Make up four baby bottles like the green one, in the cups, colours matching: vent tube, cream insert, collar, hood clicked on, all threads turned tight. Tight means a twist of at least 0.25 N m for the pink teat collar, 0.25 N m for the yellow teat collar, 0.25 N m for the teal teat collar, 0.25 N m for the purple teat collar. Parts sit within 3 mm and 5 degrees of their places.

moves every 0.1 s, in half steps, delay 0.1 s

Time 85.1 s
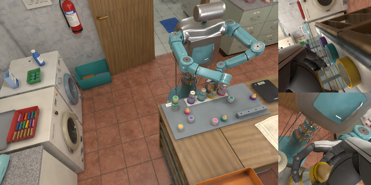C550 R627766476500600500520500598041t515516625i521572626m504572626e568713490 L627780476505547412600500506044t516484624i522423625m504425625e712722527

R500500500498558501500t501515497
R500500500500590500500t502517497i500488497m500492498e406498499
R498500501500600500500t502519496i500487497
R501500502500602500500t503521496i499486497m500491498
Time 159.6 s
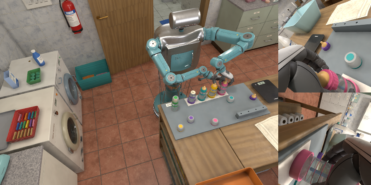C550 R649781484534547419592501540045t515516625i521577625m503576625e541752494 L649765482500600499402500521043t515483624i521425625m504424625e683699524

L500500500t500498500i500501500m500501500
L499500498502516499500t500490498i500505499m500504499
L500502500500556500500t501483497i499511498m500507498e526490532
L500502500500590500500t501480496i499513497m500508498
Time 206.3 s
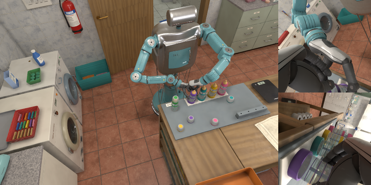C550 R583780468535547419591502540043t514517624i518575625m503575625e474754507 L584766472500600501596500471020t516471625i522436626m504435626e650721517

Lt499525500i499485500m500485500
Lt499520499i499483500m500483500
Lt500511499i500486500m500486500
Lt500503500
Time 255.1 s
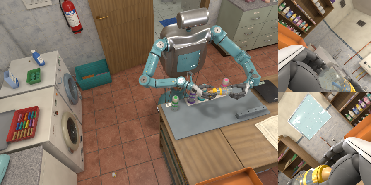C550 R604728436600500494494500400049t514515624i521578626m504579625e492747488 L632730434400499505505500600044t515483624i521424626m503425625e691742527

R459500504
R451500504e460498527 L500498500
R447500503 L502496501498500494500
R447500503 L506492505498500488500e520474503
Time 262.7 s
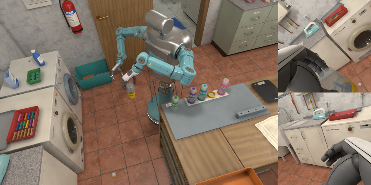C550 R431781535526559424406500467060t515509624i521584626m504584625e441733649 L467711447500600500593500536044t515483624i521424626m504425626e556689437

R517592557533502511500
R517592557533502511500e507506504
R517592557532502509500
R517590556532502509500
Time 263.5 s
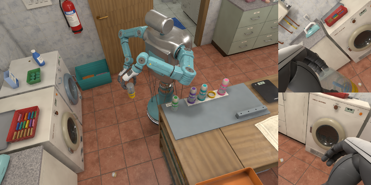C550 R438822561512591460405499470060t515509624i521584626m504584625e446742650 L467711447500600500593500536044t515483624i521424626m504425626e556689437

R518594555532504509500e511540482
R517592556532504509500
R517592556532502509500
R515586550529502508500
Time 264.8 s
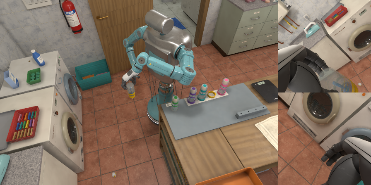C550 R444857583500600500404500473060t515509624i521584626m504584625e454759642 L467711447500600500593500536044t515483624i521424626m504425626e556689437

B515495494
B526492490
B536489487
B545486484
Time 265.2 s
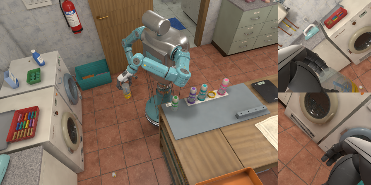C550 R434856582500600500403500475060t515509624i521584626m504584625e446759641 L454711445500600500594500534044t516483624i521424626m504425626e542689433

B552483481
B557481479
B559481477
B560481477
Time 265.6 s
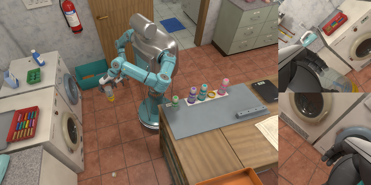C550 R407857580500600500402500483060t515509624i521584626m504584625e427759638 L416711442500600500596500527044t516483624i521424626m504425626e508689424

B559481478
B557481479
B552483481
B545486483
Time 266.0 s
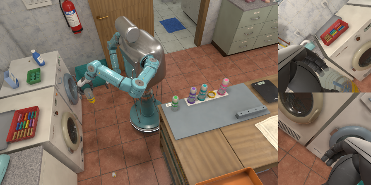C550 R384857580501600500401501489060t515509624i521584626m504584625e406759637 L384712442500600500598500521044t516483624i521424626m504425626e474689418

B536489486
R502498501 B527491490
B517494494
B507498497
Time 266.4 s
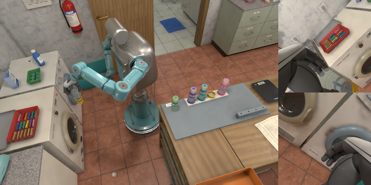C550 R374857581501600500400501492060t515509624i521584626m504584625e396759637 L371712443500600500598500518044t516483624i521424626m504425626e456688416

Lt501478495 B506503497
B514507494
B526511489
B537514485
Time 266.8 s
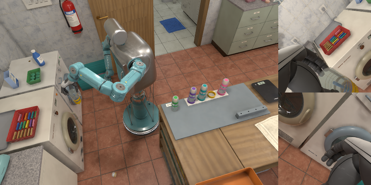C550 R371856578500600499400500494060t515509624i521584626m504584625e394759633 L365711440500600499599500516044t516483624i521424626m504425626e449688411

B546518482
B552520479
B556522477
B558522476
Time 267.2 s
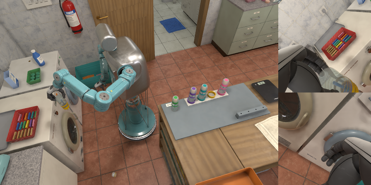C550 R355857564500600500400500501060t515509624i521584626m504584625e383759620 L339711427500600500600500509044t516483624i521424626m504425626e425689395

B558522476
B556522476
B553521478
B547518481
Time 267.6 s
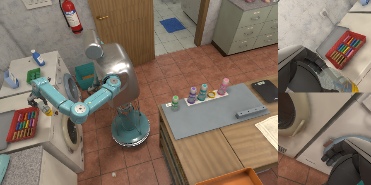C550 R338856552500600500400500508060t515509624i521584626m504584625e371759606 L313711417500600500600500502044t516483624i521424626m504425626e396689378

B538515484
B529512488
B519508492
Lt500478495 B508503496
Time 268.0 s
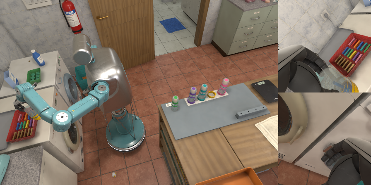C550 R330857547500600500401500511060t515509624i521584626m504584625e363759598 L300712412500600500600500498044t516483624i521424626m504425626e379688370

hold
hold
hold
hold
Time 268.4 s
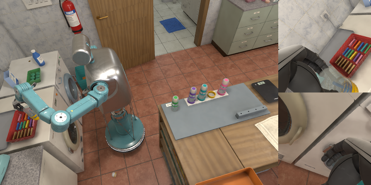C550 R331856548500600500401500511060t515509624i521584626m504584625e363759599 L301711413500600500600500498044t515483624i521424625m504425626e379688370

hold
hold
L509516495
L517536489
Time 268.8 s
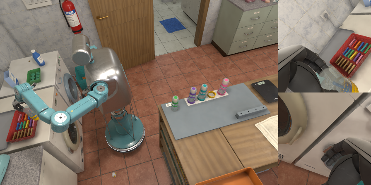C550 R331857548500600500401500511060t515509624i521584626m504584625e363759598 L301713413500600500600500498044t515483624i521424625m504425626e380689369

L528560483500492500500
L537576478500484500500
L544588474500478500500
L548594473500474500500
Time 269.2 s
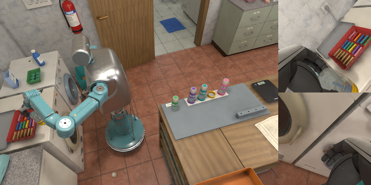C550 R331857548500600500401500511060t515509624i521584626m504584625e363759598 L309728408499600499600501508044t515483624i521424625m504425626e387697363

L548598473499472498500e541532477
L548596473499472498500
L551596474500472500500
L553596476500472500500
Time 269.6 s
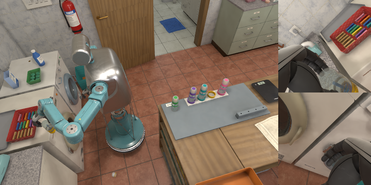C550 R331857548500600500401500511060t515509624i521584626m504584625e363759598 L320749403500600499596500529044t515483624i521424625m504425626e396705359

L553596476500472500500
L553596476499472498500
L554596478499472498500
L554594480500472500500e525528494
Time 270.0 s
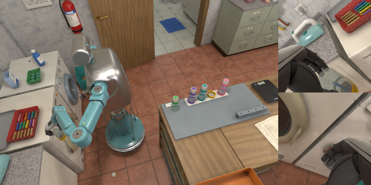C550 R331857548500600500401500511060t515509624i521584626m504584625e363759598 L333773397500600499586500551044t515483624i521424625m504425626e403713357

L557594481500472500500t502478495
L559592480500472500500
L559592482500472500500
L560592484500472500500
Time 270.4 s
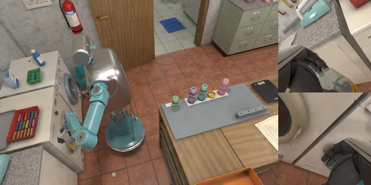C550 R331856548500600500401500511060t515509624i521584626m504584625e363759598 L344790394500600500576500565044t515483624i521424625m504425626e408720357

L560592484500470500500
L562592486500470500500
L562592486500472500500e502536508
L563592487500472500500e499538511
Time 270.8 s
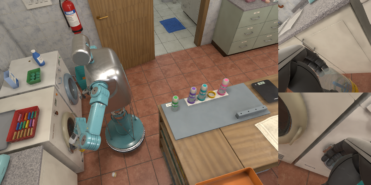C550 R331857548500600500401500511060t515509624i521584626m504584625e363759598 L357810391500600500560500580044t515483624i521424625m504425626e410729358

L566590489499472498500e500540513
L568588490499472498500e500542515
L567588488500472500500e503546518
L566588491500472500500e504548520
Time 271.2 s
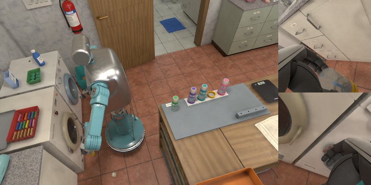C550 R331857548500600500401500511060t515509624i521584626m504584625e363759598 L372830388501600500542500591044t515483624i521424625m504425626e410738361

L567586493500476500500e504546522
L567584493500480500500e507546523
L569586492500488500500e520546523
L569586492t503478496m500508497e531548526
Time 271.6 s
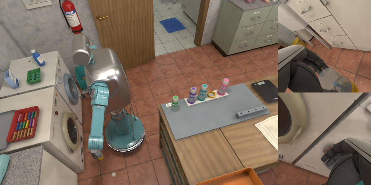C550 R331857548500600500401500511060t515509624i521584626m504584625e363759598 L388851387501600500528500596044t515483624i521424625m504425626e412748367

L565580493e538546528
L557570494e538542528
L544554495e534532523
L530536497e529522519
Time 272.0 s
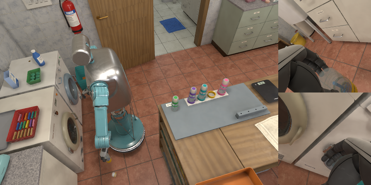C550 R331857548500600500401500511060t515509624i521584626m504584625e363759598 L399865386501600500528500596044t516484624i521424625m504426625e420757372

L514518498
hold
hold
L500498500
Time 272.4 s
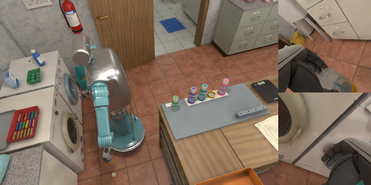C550 R331857548500600500401500511060t515509624i521584626m504584625e363759598 L400867385501600500528500596044t516484624i521424625m504426625e422759374

hold
hold
R500502500 L500502500
R500508500e511512501 L500508500t500478495m500507498e515510502
R500516500e518522503 L501516502e526520503
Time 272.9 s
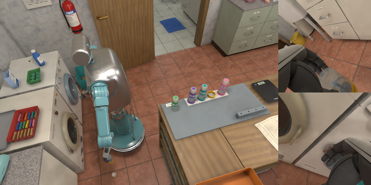C550 R331858548500600500401500511060t515509624i521584626m504584625e364760598 L400868385501600500528500596044t516484624i521424625m504426625e423760374

R502526501e518530503 L502524499e523528501
R502532499e518538503 L500532500e520534503
R500540500e517544501 L500538500e518542503
R500546500500500500500e516548499 L502546499e516546506
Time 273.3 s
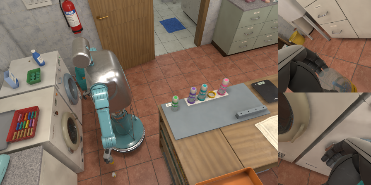C550 R331864548500600500401500511060t515509624i521584626m504584625e368768599 L400874386501600500528500596044t515483624i521424625m504425625e427767375

R500554500e517552495 L502552499e516550510
R502548499e511548497 L500548500e512546507
R501544502e508544500 L501542502e509544503
R500542500e506542500 L500540500e506542500
